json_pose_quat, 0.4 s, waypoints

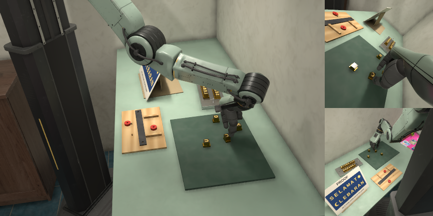R 571 102 62, 0 0 -100, -63 78 0, 13, tips 20 34 148, 21 80 150, 8 53 89, -13 48 79. Base. Camera 847 -740 757, -45 70 -56, 87 49 -8
{"arm": {"position": [0.571, 0.102, 0.062], "rotation": [0.001, -0.335, 0.942, 0.002], "gripper": 0.013, "thumb": [0.020, 0.034, 0.148], "index": [0.021, 0.080, 0.150], "middle": [0.008, 0.053, 0.089], "ring": [-0.013, 0.048, 0.079]}, "base": [0.000, 0.000, 0.000]}

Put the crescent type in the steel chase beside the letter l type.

{"arm": {"position": [0.568, 0.099, 0.040], "rotation": [0.002, -0.335, 0.942, 0.001], "index": [0.021, 0.079, 0.150], "ring": [-0.013, 0.048, 0.080]}}
